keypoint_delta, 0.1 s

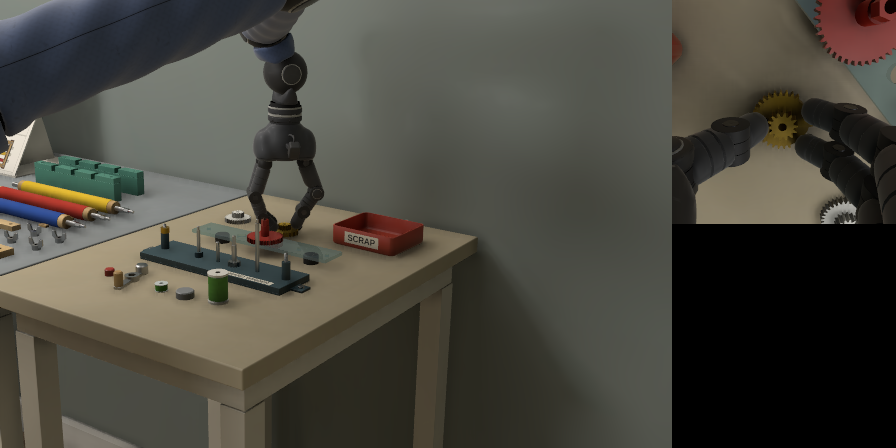R -84 472 1599, 0 100 -1, -98 -1 -21, 22, tips 0 -24 177, 15 23 179, -15 20 179. Base. Camera 506, 1 29 96, 100 -2 0

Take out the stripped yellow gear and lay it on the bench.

R500507500486500498515501504t500517494i500485495m500486495 B500500500
